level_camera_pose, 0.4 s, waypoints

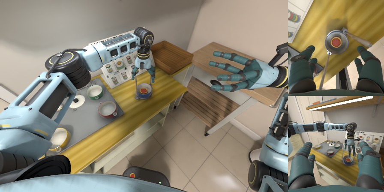R 228 211 272, -95 7 32, 32 3 95, 112, tips 19 -66 131, 19 66 131, -19 66 131, -19 -66 131. L -3 422 476, 0 100 1, 98 0 -19, 103, tips 19 59 132, 19 -60 132, -19 -59 132, -19 59 132. Base. Camera 564, 0 78 62, 100 0 0
R557553318405507532532503595112t500500500i500500500m500500500r500500500 L499605369500600501598500481103t500500500i500500500m500500500r500500500 B500500500

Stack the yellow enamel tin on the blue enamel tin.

L490585362500600500598500482109t500503500i500497500m500496500r500503500
